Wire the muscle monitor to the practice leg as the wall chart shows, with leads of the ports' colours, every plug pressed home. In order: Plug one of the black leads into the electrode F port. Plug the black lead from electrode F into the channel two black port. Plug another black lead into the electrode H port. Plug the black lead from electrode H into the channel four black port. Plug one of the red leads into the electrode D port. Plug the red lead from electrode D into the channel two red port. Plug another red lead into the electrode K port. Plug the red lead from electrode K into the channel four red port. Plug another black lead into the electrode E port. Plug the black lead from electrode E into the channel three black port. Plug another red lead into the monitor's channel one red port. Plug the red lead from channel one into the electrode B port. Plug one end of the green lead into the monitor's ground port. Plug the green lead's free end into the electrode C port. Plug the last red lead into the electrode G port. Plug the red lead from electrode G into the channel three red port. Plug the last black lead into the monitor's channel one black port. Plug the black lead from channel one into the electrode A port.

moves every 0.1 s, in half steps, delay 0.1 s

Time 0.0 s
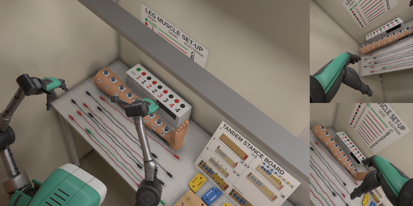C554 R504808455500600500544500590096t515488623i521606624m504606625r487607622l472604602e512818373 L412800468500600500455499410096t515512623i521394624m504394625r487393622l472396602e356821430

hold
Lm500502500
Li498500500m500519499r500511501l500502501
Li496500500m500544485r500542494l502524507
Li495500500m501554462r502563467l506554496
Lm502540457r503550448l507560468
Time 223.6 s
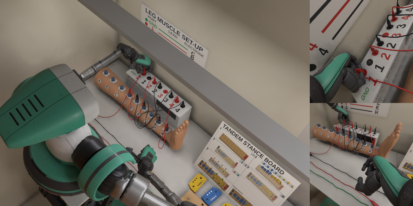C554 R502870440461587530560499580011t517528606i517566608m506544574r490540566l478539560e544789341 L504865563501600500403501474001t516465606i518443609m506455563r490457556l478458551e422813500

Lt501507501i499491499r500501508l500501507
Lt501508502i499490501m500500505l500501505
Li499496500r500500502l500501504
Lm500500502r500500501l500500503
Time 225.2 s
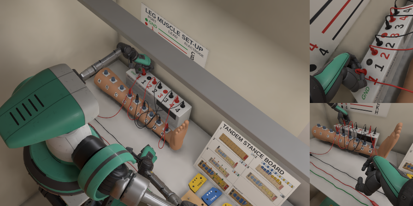C554 R502870440460587530560500580011t517528606i517566608m506544574r490540566l478539560e544789341 L504865563500600500403500477007t517469607i518438609m506457574r490460566l479461559e422812501

Lt500499500i500505500
Lt500498500i500505500
Lt500497499i500501499
Lt501499499i501503498
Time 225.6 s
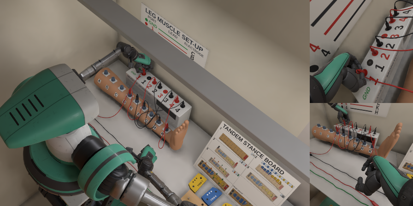C554 R502870440461587530560500580011t517528606i517566608m506544574r490540566l478539560e544789341 L504864563501600500403501477002t517466607i518443609m506457574r490460566l479461559e422812501

Lt501491495i502511494m500500498r500500498l500500498
Lt502483490i504518489m501500497r500500497
Lt503479487i505520486m501500497l500500497
Li505521485m500500497r500500497
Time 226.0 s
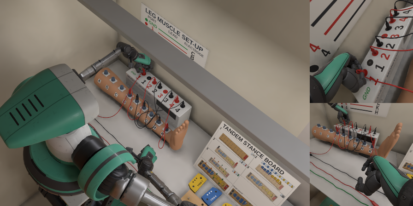C554 R502870440460587530560500580011t517528606i517566608m506544574r490540566l478539560e544789341 L504864563501600500403501477000t518466606i518444608m506457572r490460564l479461558e422812501

Lm500500497r500500497l501500498
Lm500500497r500500497l501499498
Lt503478486i505522484m500500497r500500497l500499498
L504500504498502504500t503476484i506523482m500500497l500500498
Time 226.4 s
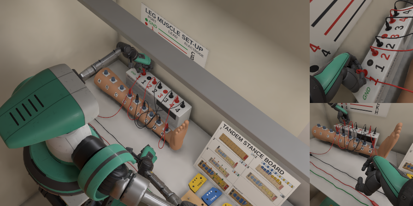C554 R502870440460587530560500580011t517528606i517566608m506544574r490540566l478539560e544789341 L504864563501600500403501477000t518465607i518444609m507457568r491460560l480460555e422812501

L504508504m500500497r499499497l500500498
L504516502i506524482m500500497l500499498
L504524502m500499498
L504530502
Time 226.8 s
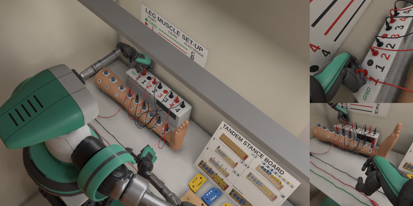C554 R502869440461587530560499580011t517528606i517566608m506544574r490540566l478539560e544789341 L504864563502600501403502477000t518465606i518444609m507457564r490459557l479459552e422812501

L504538502m500498499r500499499l500499499
L502538500
hold
L502520502r500498499
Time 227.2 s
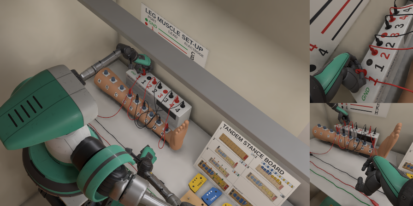C554 R502869439461587530560499580011t517528606i517566608m506544574r490540566l478539560e544789341 L504865563502600502403502478002t517466606i518444609m507455563r490458556l478458551e423812500

L502508502
L504504502
L504504502
hold
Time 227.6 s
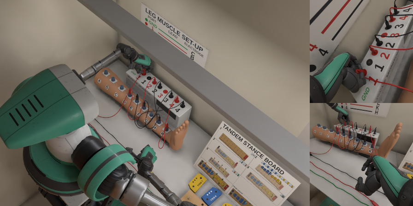C554 R502870440461587530560499580011t517528606i517566608m506544574r490540566l478539560e544789341 L504865563502600501403502477001t517466606i518444609m507455563r490457556l478458551e422813500

L504504502
hold
L504502502t503479487i505520485m500501501r500501501l500500501
Lt501491494i502507493m500501505r500501502l501502503
L504500502t500503500i499494498m500503508r500503506l501503505
Lt500506500i499490499m500500507r500502506l500502504
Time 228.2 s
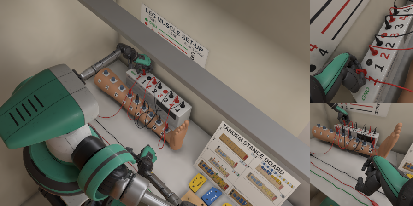C554 R502870440461587530560499580011t517528606i517566608m506544574r490540566l478539560e544789341 L504865563501600501403501477001t518465606i519443608m507456566r490458558l479459553e422813500

L504490502t500508501i499490500l500501504
L504478502t500505501m500499503r500500502l500501503
L498456498t500501500i500499500m500500503r500500502l500500504
L489434493500498502500r500500502l500500504
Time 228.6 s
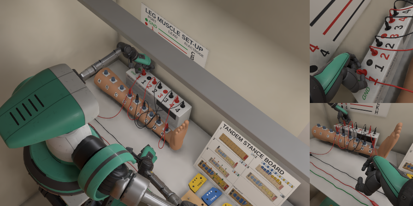C554 R502870440460587530560500580011t517528606i517566608m506544574r490540566l478539560e544789341 L504863563500600500403500478013t517473607i518434607m507456572r490460563l479462558e422812501

L464434480498490502500r500500502l500499504
L439444466498484502500r500500502l500500501
L414464451498478502500l500500499
L403478446498476502500
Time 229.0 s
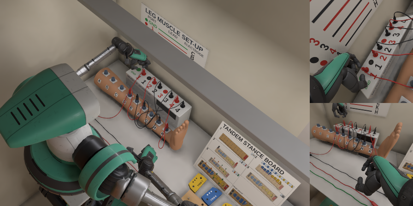C554 R502870440460587530560500580011t517528606i517566608m506544574r490540566l478539560e544789341 L496851558500600500404500470012t517472606i518434607m507456574r490460566l479461561e412816500

L395492444498474502500
L395500444498474500500
L395508444498474500500
L397514446500474502500e400516436
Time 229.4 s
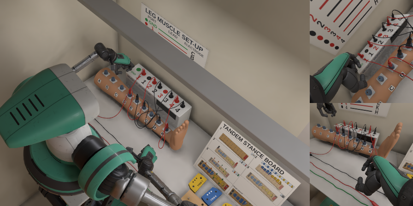C554 R502870440460587530560500580011t517528606i517566608m506544574r490540566l478539560e544789341 L475850547500600500412500453012t517472606i518434607m507456574r490460566l479461560e389823493

L397522448500472502500e407512427
L397528446498472502500e412508417
L399536448498474502500e418504410
L402544450498474502500
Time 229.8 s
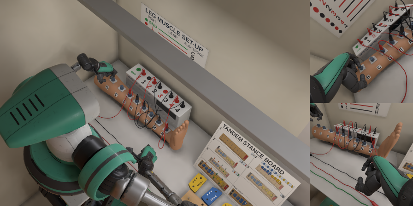C554 R502870440460587530560500580011t517528606i517566608m506544574r490540566l478539560e544789341 L454854536500600500422500437012t517472606i518434607m507456574r490460566l479461560e369826478

L408556453500474502500
L414566455500474502500
L425580463500474502500
L435590468500472502500
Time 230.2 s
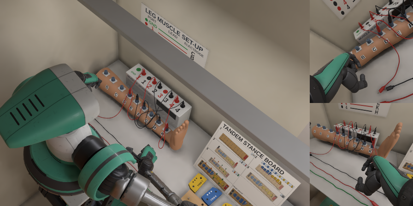C554 R502870440460587530560500580011t517528606i517566608m506544574r490540566l478539560e544789341 L436866527500600500435500424012t517472606i518434607m507456574r490460566l479461560e357826458

L450598475500474502500
L464598480500476500500
L479582488500480500500
L487558493500486500500
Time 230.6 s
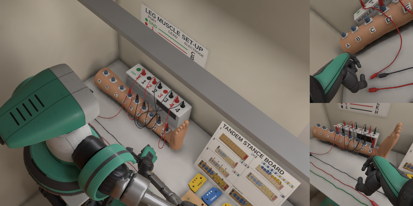C554 R502870440460587530560500580011t517528606i517566608m506544574r490540566l478539560e544789341 L427885523500600499449499414012t517472606i518434607m507456574r490460566l479461560e357827442

L494530497502492502500
L498512498
hold
hold
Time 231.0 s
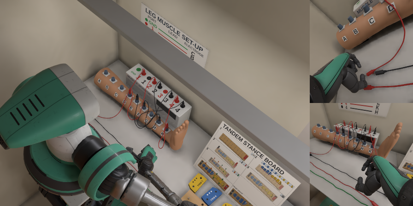C554 R502870440460587530560500580011t517528606i517566608m506544574r490540566l478539560e544789341 L426891522499600500454499411012t517472606i518434607m507456574r490460566l479461560e361829437

L505508492500498500500
L511518487500496498500
L516528483
L515530485500496500500
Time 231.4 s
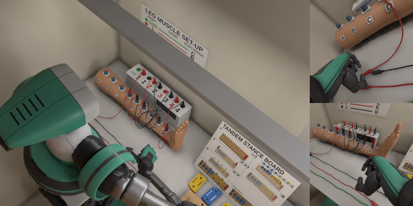C554 R502870440460587530560500580011t517528606i517566608m506544574r490540566l478539560e544789341 L427894520500600500455500411012t517472606i518434607m507456574r490460566l479461560e362829436

L505530492500498500500
L494522499t500497500i500502500
L487514505t500495500i500504500
L489508505i500504500
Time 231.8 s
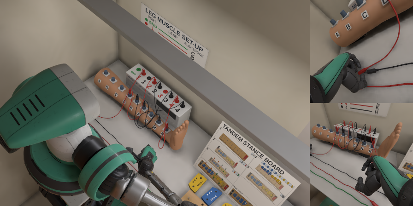C554 R502870440460587530560500580011t517528606i517566608m506544574r490540566l478539560e544789341 L427899519500600500456500410010t517470606i518435607m507456574r490460566l479461560e365831434

L494504503i500504500
Li501504500
Lt500499500i501504500
Lt500498500i500504500
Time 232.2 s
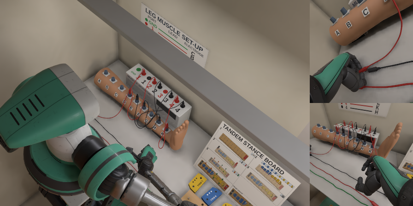C554 R502870440460587530560500580011t517528606i517566608m506544574r490540566l478539560e544789341 L426900520500600500456500410004t517467606i518440607m507456574r490460566l479461560e364830435

Lt500497500i500504500
L500498500t500500499i500501499l500500499
L500496500t501498498i501503498m500500499r500500498l500500498
L500492500m500500497r500500497l501500497
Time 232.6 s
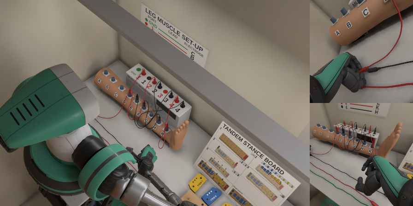C554 R502870440460587530560500580011t517528606i517566608m506544574r490540566l478539560e544789341 L426900520500600500456500410002t517466606i518442608m507456574r490460566l478461560e364830435

L502484500t500497499i500503499
L502476498t500496499i500504499m500500497r500500497l501499497
L502482498t500495498m500500497r500500497
Lt500494498i501505498m500500497r500500497l500500498
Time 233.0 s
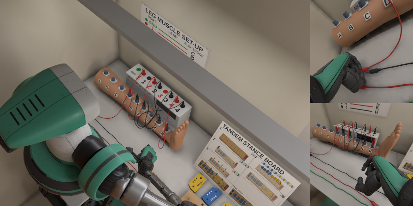C554 R502870440460587530560500580011t517528606i517566608m506544574r490540566l478539560e544789341 L427896519500600500456500410001t518465606i518443608m507456570r490460562l479461556e363830434

L500498500i501506497m500500497r500500497l500500498
Lm500500497l500500498
L502494500t500494497m500500497r500499497l500499498
L517474494498500498500m500500497l500499498
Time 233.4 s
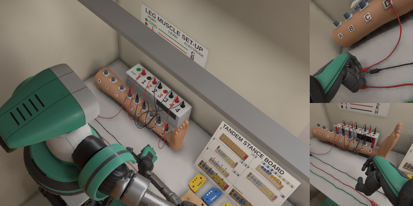C554 R502870440460587530560500580011t517528606i517566608m506544574r490540566l478539560e544789341 L427896519500600500456500410000t518465606i518443608m507456566r491460559l479460554e363830434

L533450487496502496500
L554436477495506493500m500499498r499499499l500499499
L569434471491510491500
L580440468485512488500
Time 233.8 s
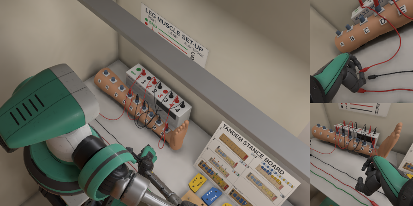C554 R502870440460587530560500580011t517528606i517566608m506544574r490540566l478539560e544789341 L435886516503600497454499411001t518465606i518443608m507455563r490459557l478459552e364830434

L583448468481514484500r500499499l500499499
L582456468480518480500
L577460469478520478500
L571466471478520478500
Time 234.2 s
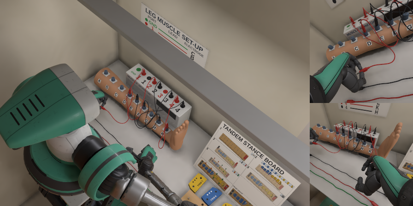C554 R502870440460587530560500580011t517528606i517566608m506544574r490540566l478539560e544789341 L452876509514598484444494417001t518465606i518443608m507455563r490458556l478458551e368833439

R500498502 L567472472476520476500
R497492512502500500500 L561476476476522476500
R493486527506500499500 L556480477476522476500
R487474553511502495500 L554484479476520478500
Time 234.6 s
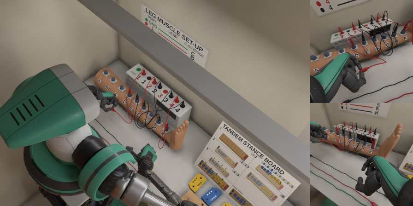C554 R502869442460586531560499580011t517528606i517566608m506544574r490540566l478539560e544789341 L465870502525591466431491428001t518465606i518443608m507455563r490458556l478458551e372836447

R481462574515504493500 L550486481476520478500
R475456590519504494500e509530571 L548488483476520478500
R473458596521502492500 L546490480476520476500
R472462600521504492500 L544492480478520476500
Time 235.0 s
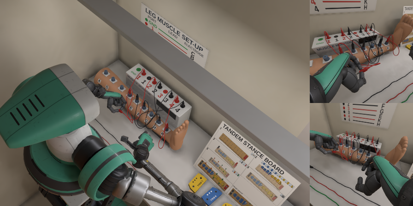C554 R498861458465584541561488578011t517528606i517566608m506544574r490540566l478539560e546794351 L476866497532579447420492440001t518465606i518443608m507455563r490458556l478458551e377837453

R470470600519504492500 L542492480478520476500
R470482598519504494500e484540587 L538496480478520478500
R469496589519504494500e476540580 L534500481480518480500
R477504568515504493500e476534560 L525500486485512485500
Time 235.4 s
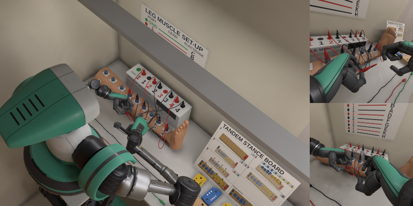C554 R492856478470580552562474574011t517528606i517566608m506544574r490540566l478539560e544802369 L484865492534564431412497453001t518465606i518443608m507455563r490458556l478458551e384839457

R484508543511502495500e480526536 L515500489489508489500
R492508517 L507500493
hold
R500500498 Li502507496r500499500
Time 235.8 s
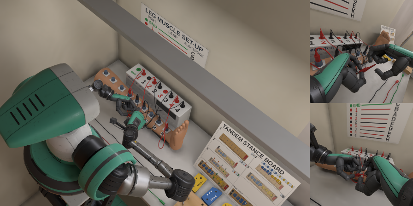C554 R489857487473577558562468572011t517528606i517566608m506544574r490540566l478539560e540807378 L487865491535557425409500458001t518465606i518443608m507455563r490458556l478458551e389839459

hold
hold
hold
L498500502
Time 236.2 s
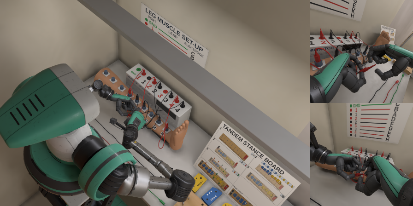C554 R490857486473577558562468572011t517528606i517566608m506544574r490540566l478539560e540807378 L487865491535557426409500458001t518465606i520443608m507455563r490457556l478458551e389839459

hold
hold
L500500500
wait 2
L500500500 B500503500
B500513500
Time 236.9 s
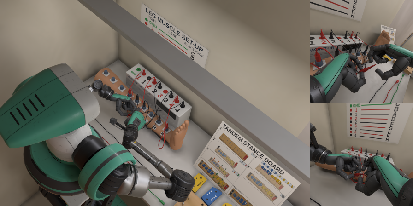C554 R490857486473577558562468572011t517528606i517566608m506544574r490540566l478539560e540807378 L487865491535557426409500458001t518465606i520443608m507455563r490457556l478458551e389839459

B501527501
B501538501
B502543501
B501543501
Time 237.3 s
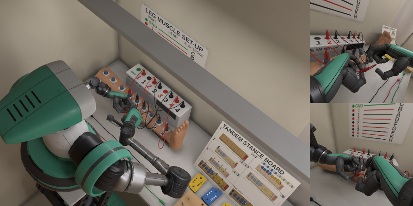C554 R484857492472577558562468572011t517528606i517566608m506544574r490540566l478539560e534807384 L482865497535557426409500458001t518465606i520443608m507455563r490457556l478458551e382839465

B501537502
B501525501
hold
hold
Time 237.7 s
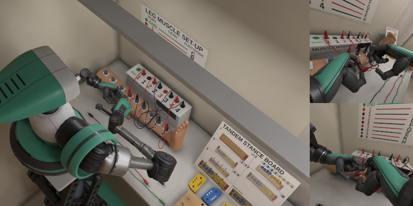C554 R472858505473577557562468572011t517528606i517566608m506544574r490540566l478539560e524807396 L469865510536557426410500457001t518465606i520443608m507455563r490457556l478458551e372839476

hold
hold
hold
hold
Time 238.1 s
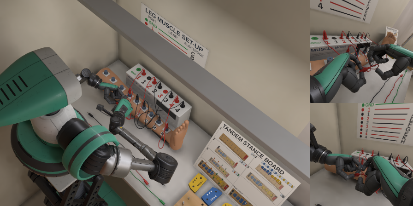C554 R473857504472577558562468572011t517528606i517566608m506544574r490540566l478539560e524807396 L471865508535557426410500457001t518465606i520443608m507455563r490457556l478458551e372839476

hold
R502504502502502500500 Lt501493497i501509495
R501508506506504503500 Li501509494
R497514514508504503500 Lt501492496
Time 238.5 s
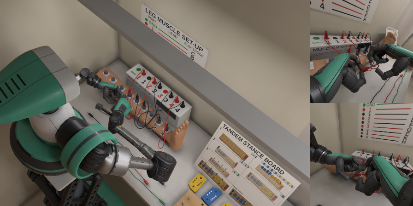C554 R472858505473577558562468572011t517528606i517566608m506544574r490540566l478539560e523808396 L470865509535557426410500457001t518465606i520444608m507455563r490457556l478458551e372839477

R492518519508504503500
R492520521504504500500
R492520517t500503500i500497500
R495514512t500505500i500495500
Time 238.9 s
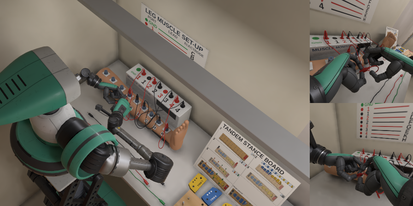C554 R472861508473574562564466568011t517528606i517566608m506544574r490540566l478539560e520812398 L470865509535557426410500457001t518465606i520444608m507455563r490457556l478458551e372839476

R497510508
Ri501495500
Ri501495500
Rt500498500
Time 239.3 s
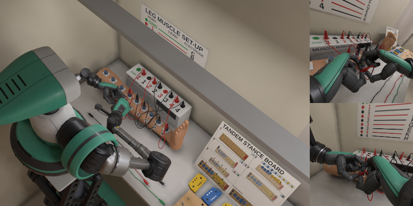C554 R471863510474574562565466568004t517533607i518561608m506543574r490540566l478539560e519813400 L470865509535557426410500457001t518465606i520444608m507455563r490457556l478458551e372839476

Rt500496500i500495500 Lt501494497i500507496
Rt500497500i500495500 Lt500498499i500502499
R500500500i500495500 L502496498t500501500i500499500
Rt500503499i500499499 Lt500501500
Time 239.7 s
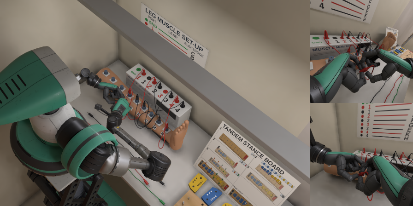C554 R471863510474574562565466568005t517530607i518557608m506543574r490540566l478539560e519813400 L470865509535557426410500457001t518465606i520444608m507455563r490457556l478458551e372839476

R498500500t501507498i501497498m500500498r500500498l501500498 L500494502t500502500i500497500
Rt500504500i500499500m500500501r500500501l501500500 L495488512t500503501i500497500
Rt500501499i500497499m500500501r500500501 L490482523t500506501i500492500m500501502r500501501l500501501
Rt500505498i501493497m500500498r500500499l500500498 L487478529t500504500i499491499m500501505r500500503l501503503
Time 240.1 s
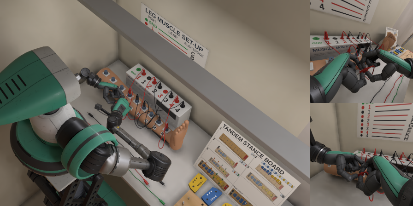C554 R471863510474574562565466568002t518533606i519556608m506544573r490540565l479539559e519813400 L470864510535557426410500457005t518468607i520441608m507455563r490457556l478458551e372839477

Rt501509496i502490495r500500497 L485482527i498494500m500502507r500501504l501503504
Rm500500497l501500497 L490488517i498498500m500501507r500503504l501501505
Ri502490495m500500497r500500497l501501497 Lm499500506r500503504l500500503
Rt501509495m500500497r500500497 Lr500502504l500501503
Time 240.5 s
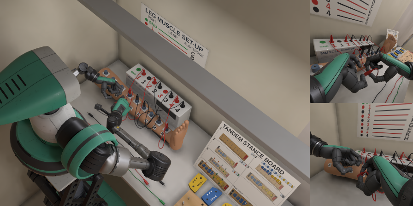C554 R471863510474574562565466568001t518533607i519555609m507544571r490540563l479539557e519813400 L467860515535557426410500457012t518472607i518434608m507457570r490459560l479461555e371838480

Rm500500497r500500497l500500498 Li500501500r500500502l500500502
Ri502489494m500500497r500500497l500500498 L500500500m500500501r500500502
Ll500500502
R495494506498500500500t501515492i503484490m500500497r500501498l500501498 L496506498r500500502
